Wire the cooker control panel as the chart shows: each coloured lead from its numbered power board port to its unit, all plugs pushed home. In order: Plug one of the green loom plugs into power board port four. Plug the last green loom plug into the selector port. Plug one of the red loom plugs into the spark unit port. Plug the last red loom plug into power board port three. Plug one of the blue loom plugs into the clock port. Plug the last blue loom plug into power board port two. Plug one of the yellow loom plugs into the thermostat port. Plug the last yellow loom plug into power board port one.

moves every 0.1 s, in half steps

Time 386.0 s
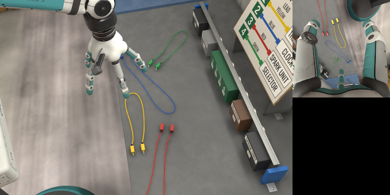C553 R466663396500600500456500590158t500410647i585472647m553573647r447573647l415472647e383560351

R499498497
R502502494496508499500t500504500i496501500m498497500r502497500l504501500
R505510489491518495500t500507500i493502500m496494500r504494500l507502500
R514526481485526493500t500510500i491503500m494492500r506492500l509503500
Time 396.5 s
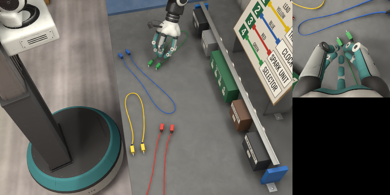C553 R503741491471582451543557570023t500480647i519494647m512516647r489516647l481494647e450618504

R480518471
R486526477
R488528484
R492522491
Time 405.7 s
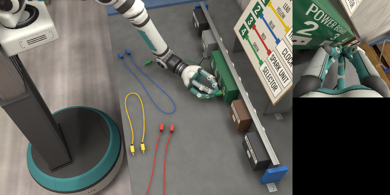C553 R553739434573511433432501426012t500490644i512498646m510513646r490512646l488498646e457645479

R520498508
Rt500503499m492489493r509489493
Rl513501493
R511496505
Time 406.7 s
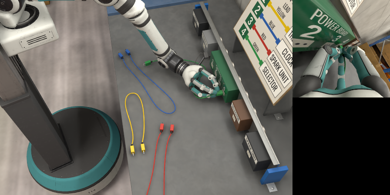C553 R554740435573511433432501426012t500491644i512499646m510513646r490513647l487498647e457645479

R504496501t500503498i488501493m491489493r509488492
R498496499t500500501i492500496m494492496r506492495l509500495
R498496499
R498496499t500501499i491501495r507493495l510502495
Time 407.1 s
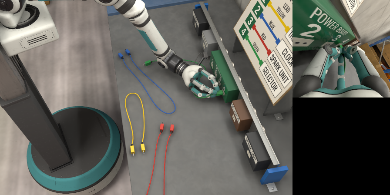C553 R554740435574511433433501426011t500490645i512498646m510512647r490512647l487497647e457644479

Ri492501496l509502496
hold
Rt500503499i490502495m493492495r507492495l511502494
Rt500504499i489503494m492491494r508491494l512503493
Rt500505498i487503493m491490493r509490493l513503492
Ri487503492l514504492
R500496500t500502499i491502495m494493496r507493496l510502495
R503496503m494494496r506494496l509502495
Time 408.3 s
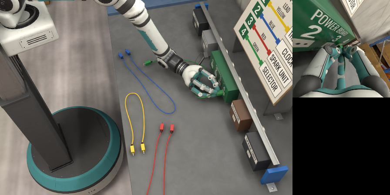C553 R554740435573511433432501426010t500491644i512498647m510512647r490511647l487497647e457645480

R515498507t500504498
Rt500502499i489501494m493491494r508491494l512502494
Rt500500501i491500495m494492495r507492495l509501495
R507496504t500499500
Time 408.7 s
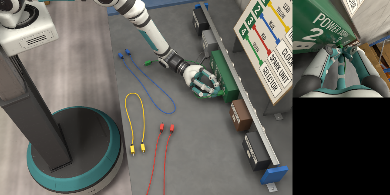C553 R555740435573510433432501427011t500492644i512499647m510513647r491512648l488498647e457646480

R503496503t500501500i490501495m493491495r507491494l511501495
Rt500502499i488501494m492489494r508490493l512502494
Rt500504498i487502493m491489493r509489492l513502493
Ri486502492m490488492r510488492l514503492
R505496504
R503496503t500504498i486502492
R500496500
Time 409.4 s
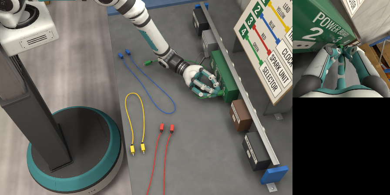C553 R555740435573511433433501426010t500492644i512499647m510513647r491512647l488498647e457645480

R496494499
Rt500503498i487502493m491489493r509489492
Rt500503498i488502493m492490493r508490493l512502493
R496494501t500499499i492501495m494494495r506494495l508501495
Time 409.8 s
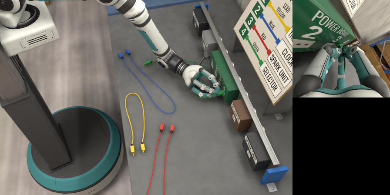C553 R554740435574511434433501426009t500492644i512498647m510512647r491511647l488497647e457644479

Rt500493501i501498498m499500498r501500498l500499498
R495496503t500489502i506497499m502504500r498505499l494497499
Ri508497500m503506500r498506499l494497499
Ri507497501m503506501r499506500l494497500
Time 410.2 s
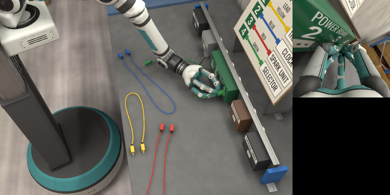C553 R554739435574511434433501425019t500482646i516495646m511514646r489513646l484495646e457644479

Ri504498501m501503501r499505501
Rl499500500
Rr500504501
Rm500499500
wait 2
R496498499
hold
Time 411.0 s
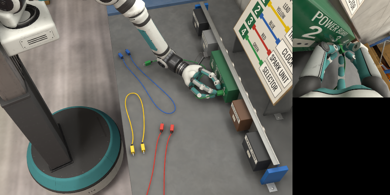C553 R554739435574511434433501426024t500480646i519493647m512516647r488517646l481494646e457644479

hold
Rr500502501
hold
R495498503
R491498510r501501501
R485496516
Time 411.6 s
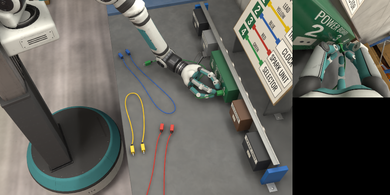C553 R553739437574511434433501426025t500480646i519493647m512516647r488518647l481494646e457644480

R480492519r501500500
R473480519r500498499
R466466517
R467464513505506497500
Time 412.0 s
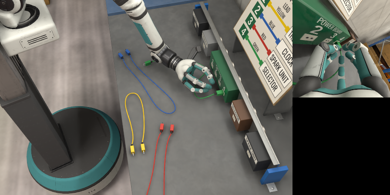C553 R547735440574511434433502426024t500480646i519493647m512516647r488517647l481494646e456637482

R476476510514514489500
R482484511520518483500
R481486513523520480500
R478486516523522480500
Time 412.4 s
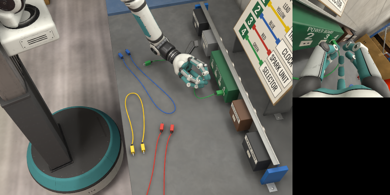C553 R542731443566513426425521437024t500480646i519493647m512516647r488516647l481494646e456632487

R477488520523522480500
R477486522523522480500
R474486525523522480500
R472488529523522480500
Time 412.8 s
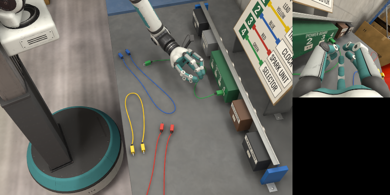C553 R537729448556517419421543455024t500480646i519493647m512516647r488516647l481494646e455629493

R471490533523522480500
R469490534521522479500
R466490536521522479500
R468490538521522479500
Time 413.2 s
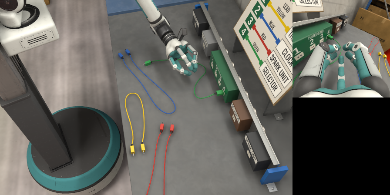C553 R530727456545523414424561476024t500480646i519493647m512516647r488516647l481494646e453625499

R468490538520524481500
R465492542520524481500
R464492543521524479500
R464494543521524479500
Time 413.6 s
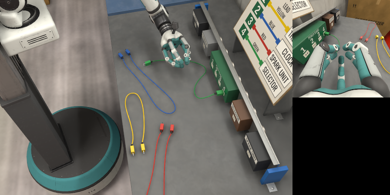C553 R522727465534531411433574500024t500480646i519493647m512516647r488516647l481494646e450621506

R466494544519524479500
R466494544518524480500
R464496543520526481500
R464496543518526480500
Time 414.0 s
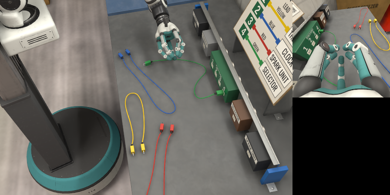C553 R514726475523539411447582522024t500480646i519493647m512516647r488516647l481494646e447617511

R465498542518526480500
R466498542518526482500
R467498540518528482500
R469498541518530482500
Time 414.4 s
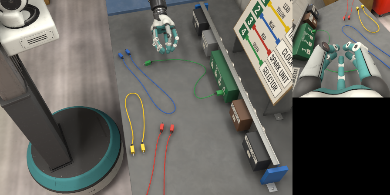C553 R507726485511548413466584542024t500480646i519493647m512516647r488516647l481494646e444614515

R470500539518530482500
R470500539515530484500
R470500537515530484500
R473500534515530486500
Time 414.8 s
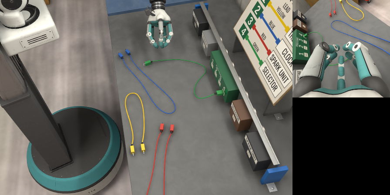C553 R500727494499558418488581557024t500480646i519493647m512516647r488516647l481494646e442612518

R474502532515530486500
R474502532514532488500
R474502530514534488500
R477502527514534489500
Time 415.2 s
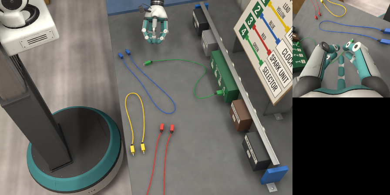C553 R494728502487566426511575565024t500480646i519493647m512516647r488516647l481494646e441610518

R479504523512532489500
R481504521512534489500
R481504521511534491500
R484504518511534493500
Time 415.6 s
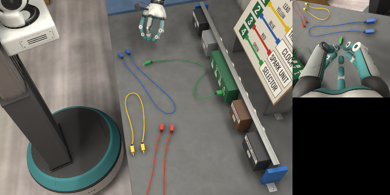C553 R490729507475573437533568566024t500480646i519493647m512516647r488516647l481494646e441609517

R485504516511536493500
R486504512510536495500
R486504511510536495500
R489506509507536496500
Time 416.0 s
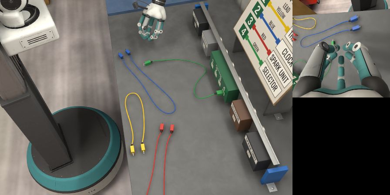C553 R487731511463579451553562558024t500480646i519493647m512516647r488516647l481494646e443609515

R492506506507536496500
R491508503507538498500
R493506504507538498500
R494506500506536500500
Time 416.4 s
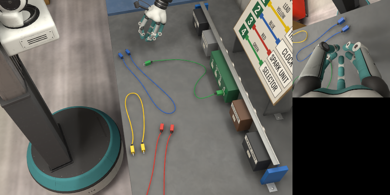C553 R485733513453581466569558544024t500480646i519493647m512516647r488516647l481494646e445611510

R494506498506536500500
R497506497504528499500
R499502498502514501500
hold
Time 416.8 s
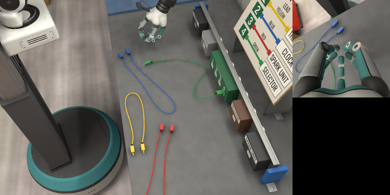C553 R484734513447582477575558533024t500480646i519493647m512516647r488516647l481494646e447612507

hold
hold
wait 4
B501496500
B504484500
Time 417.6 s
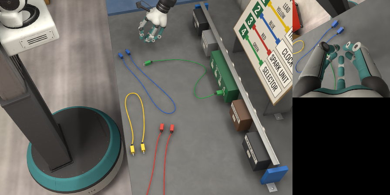C553 R485734513448582476575558533024t500480646i519493647m512516647r488516647l481494646e447612506

B508468500
R505500491 B511458500
B512457499
B510465499
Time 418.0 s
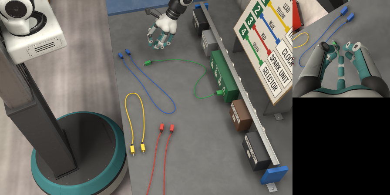C553 R496734499447582477575558533024t500480646i519493647m512516647r488516647l481494646e458612493

B506479500
hold
hold
hold
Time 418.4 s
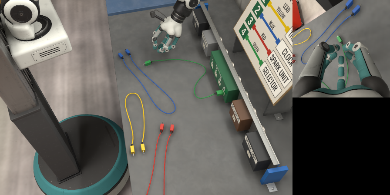C553 R499734496448582477575557533024t500480646i519493647m512516647r488516647l481494646e461611490

hold
hold
hold
hold
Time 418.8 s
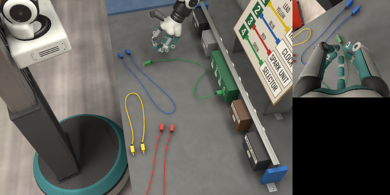C553 R499734496447582477575558533024t500480646i519493647m512516647r488516647l481494646e461612489

hold
R498506499
R498514499
R498516499
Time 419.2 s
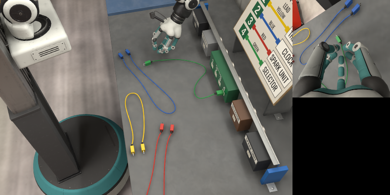C553 R499736496447582476575558533024t500480646i519493647m512516647r488516647l481494646e462613490

R499514498
R499514498
R499510498
R498506499
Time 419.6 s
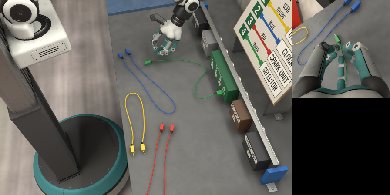C553 R499739496447582476575558533024t500480646i519493647m512516647r488516647l481494646e463615490

hold
R498500499
hold
R499500498
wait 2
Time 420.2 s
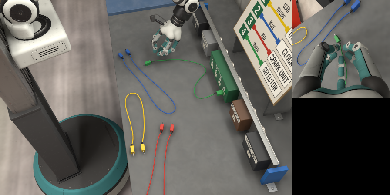C553 R499739496447582476575558533024t500480646i519493647m512516647r488516647l481494646e463616490

hold
R468506482501498498500
R441514468501496498500
R447522469
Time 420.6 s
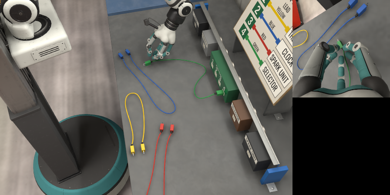C553 R491742492449582476575557535024t500480646i519493647m512516647r488516647l481494646e461612489

R468528482
R484528491
R491522495
R495514496
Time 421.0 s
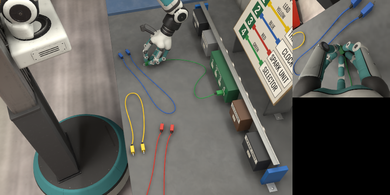C553 R488747490448582476574557535024t500480646i519493647m512516647r488516647l481494646e462613489

R497510497t500501500i498501500m498498500r501498500l501500500
R496508499t500505500i495502500m496496500r503496500l504501500
R498508499m497496500r503496500
Rt500505500i495502500m497496500r502499500l504502500
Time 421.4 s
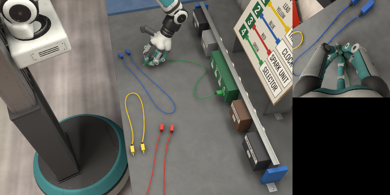C553 R488749490449582476575557535016t500483647i516495647m510511647r490512646l484495647e463615489

R497504497t500500499i495502500m500502500r500503500l505502500
Rt500500499i495502500
Ri494502500l505501500
Rt500502499i497501498m498499499r501500500l502500498
Rt500505498i493502495m495495497r504497498l506502496
